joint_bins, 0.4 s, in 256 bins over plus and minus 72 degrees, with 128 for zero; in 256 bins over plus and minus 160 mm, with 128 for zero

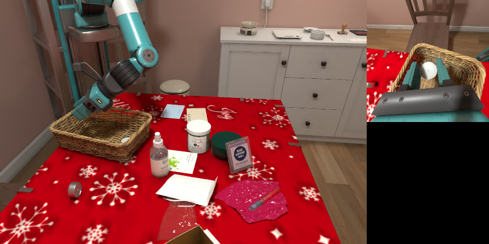R joints 5 73 76 66 35 -106, 664 -348 113, -38 -71 -59, -88 47 0, 37. Torso joints 718. Camera 1448 -553 512, -68 53 -51, 62 79 0

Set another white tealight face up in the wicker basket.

128 129 127 129 128 128 87 128
